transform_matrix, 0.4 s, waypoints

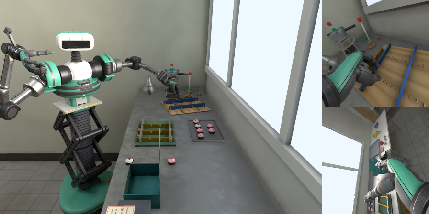R 425 -341 497, 68 73 -4, 66 -63 -40, 96, tips 15 -12 123, 21 106 124, 4 106 125, -13 107 122, -28 104 102. L 375 625 102, 23 21 -95, 33 -94 -12, 17, tips 15 -31 124, 24 -63 125, 6 -63 125, -10 -40 66, -22 -39 59. Base. Camera 1518 -777 660, -64 69 -35, 73 68 0
right matrix: 0.317 0.664 0.677 0.425 -0.242 -0.634 0.735 -0.341 0.917 -0.397 -0.040 0.497; gripper: 0.096; thumb: 0.015 -0.012 0.123; index: 0.021 0.106 0.124; middle: 0.004 0.106 0.125; ring: -0.013 0.107 0.122; little: -0.028 0.104 0.102
left matrix: 0.914 0.331 0.233 0.375 0.286 -0.935 0.207 0.625 0.287 -0.123 -0.950 0.102; gripper: 0.017; thumb: 0.015 -0.031 0.124; index: 0.024 -0.063 0.125; middle: 0.006 -0.063 0.125; ring: -0.010 -0.040 0.066; little: -0.022 -0.039 0.059
base: 0.000 0.000 0.000

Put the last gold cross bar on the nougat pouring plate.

right matrix: 0.316 0.662 0.680 0.425 -0.242 -0.637 0.732 -0.341 0.917 -0.396 -0.041 0.497
left matrix: 0.765 0.599 0.237 0.355 0.539 -0.796 0.274 0.675 0.353 -0.082 -0.932 0.102; thumb: 0.014 -0.031 0.124; index: 0.024 -0.062 0.125; middle: 0.006 -0.062 0.125; little: -0.021 -0.039 0.059
